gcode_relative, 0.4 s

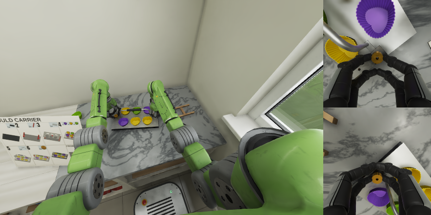R 578 -130 42, 1 0 -100, -56 83 -1, 0, tips 18 -8 142, 18 3 140, -18 17 146, -18 -18 146. L 672 170 41, -1 0 -100, -56 83 1, 20, tips 18 18 146, 18 -18 146, -18 -5 142, -18 6 142. Base. Head -17 49. Camera 110 -22 676, 63 -19 -76, -29 -96 0

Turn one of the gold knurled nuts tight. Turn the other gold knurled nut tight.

T1 G91 G1 X4.8 Y-5.5 Z-0.3 A-0.1 B0.3 C24.6 S33.0
T1 M100 (thumb) 0.0 -21.7 8.2
T1 M100 (index) 0.0 29.7 12.1
T1 M100 (middle) 0.0 30.2 13.2
T1 M100 (ring) 0.0 -28.9 12.3
T2 G91 G1 X-5.4 Y5.4 Z-0.4 A0.0 B0.0 C24.6 S25.8
T2 M100 (thumb) 0.3 10.3 2.7
T2 M100 (index) 0.0 -13.7 3.6
T2 M100 (middle) 0.0 -9.4 3.0
T2 M100 (ring) 0.0 9.4 3.0
